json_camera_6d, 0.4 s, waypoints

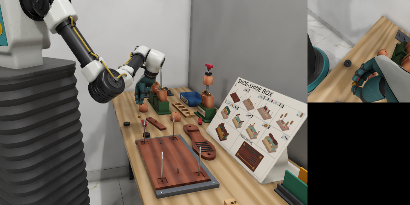R -64 -4 1178, -9 99 7, -40 -10 91, 5, tips 16 36 124, 24 58 125, 6 55 125, -10 43 56, -22 42 51. Base. Camera 536, -1 -94 -33
{"arm": {"position": [-0.064, -0.004, 1.178], "rotation": [-0.911, -0.053, -0.409, -0.402, -0.100, 0.910], "gripper": 0.005, "thumb": [0.016, 0.036, 0.124], "index": [0.024, 0.058, 0.125], "middle": [0.006, 0.055, 0.125], "ring": [-0.010, 0.043, 0.056], "little": [-0.022, 0.042, 0.051]}, "base": [0.000, 0.000, 0.000]}

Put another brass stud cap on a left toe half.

{"arm": {"position": [-0.066, -0.003, 1.181], "rotation": [-0.890, -0.027, -0.456, -0.449, -0.122, 0.885], "gripper": 0.000, "thumb": [0.017, 0.047, 0.121], "index": [0.022, 0.052, 0.123], "middle": [0.006, 0.050, 0.123], "ring": [-0.010, 0.042, 0.056], "little": [-0.022, 0.042, 0.051]}, "base": [0.000, 0.000, 0.000]}
